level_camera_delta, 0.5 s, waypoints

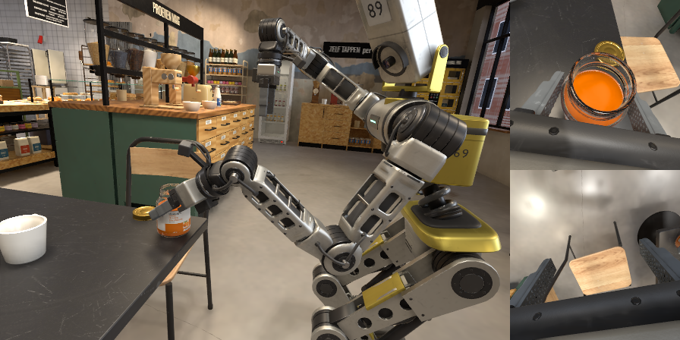R 36 49 829, 0 100 0, -21 0 -98, 110. L -173 256 587, -73 59 35, 44 0 90, 78. Camera 310, 2 26 96, 100 -6 0

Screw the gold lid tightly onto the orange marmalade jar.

R492511488490512496497 L505490498499500497518
